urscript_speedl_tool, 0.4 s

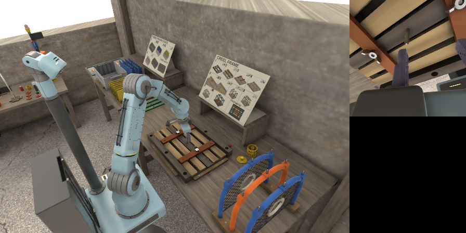R 4 825 947, 13 99 4, 23 1 -97, 64. Base. Camera 950, -5 60 80, 100 8 0

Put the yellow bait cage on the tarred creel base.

speedl(in_tool([0.181, 0.161, 0.027, 0.12, 0.30, -0.59]), a=5)
rq_move(27)
set_base([0.000, 0.000, 0.000])
